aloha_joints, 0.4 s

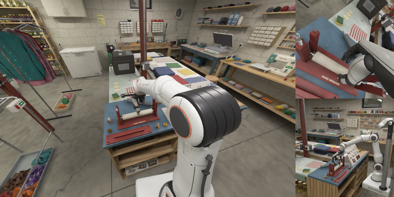R joints -13 7 109 -14 42 -4, 606 137 108, -16 -2 -99, 98 14 -16, 58, tips 21 26 177, 33 106 178, 9 106 178, -14 57 94, -30 55 84. Torso joints 457. Base. Camera 26 143 676, 77 -13 -62, -16 -99 0
[-0.220, 0.131, 1.895, -0.252, 0.738, -0.068, 0.43, 0.021, 0.026, 0.177, 0.033, 0.106, 0.178, 0.009, 0.106, 0.178, -0.014, 0.057, 0.094, -0.030, 0.055, 0.084, 0.457, 0.000, 0.000, 0.000]

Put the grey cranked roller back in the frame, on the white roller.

[-0.235, 0.179, 1.832, -0.490, 0.654, 0.348, 0.47, 0.021, 0.024, 0.177, 0.033, 0.109, 0.178, 0.009, 0.109, 0.178, -0.014, 0.058, 0.093, -0.030, 0.055, 0.085, 0.457, 0.000, 0.000, 0.000]
